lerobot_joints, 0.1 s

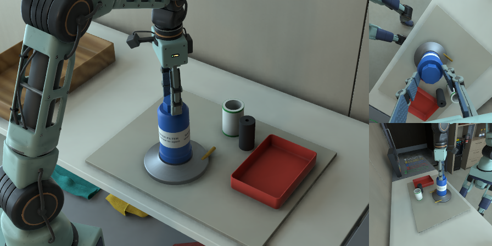R joints 37 17 21 101 -6 64 -137, 461 -152 223, -1 1 -100, 84 54 0, 60. Torso joints 366. Base. Camera -664 -538 1116, 74 23 -63, 27 -96 -4
{"j1.pos": 36.9, "j2.pos": 16.8, "j3.pos": 20.7, "j4.pos": 100.5, "j5.pos": -5.9, "j6.pos": 64.4, "j7.pos": -137.0, "grip.pos": 43, "t1.pos": 366.1, "forward.pos": 0.0, "left.pos": 0.0, "turn_left.pos": 0.0}

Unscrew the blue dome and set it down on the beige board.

{"j1.pos": 33.0, "j2.pos": 16.6, "j3.pos": 15.8, "j4.pos": 100.3, "j5.pos": -4.3, "j6.pos": 64.6, "j7.pos": -109.0, "grip.pos": 43, "t1.pos": 366.1, "forward.pos": -0.1, "left.pos": 0.1, "turn_left.pos": 0.0}
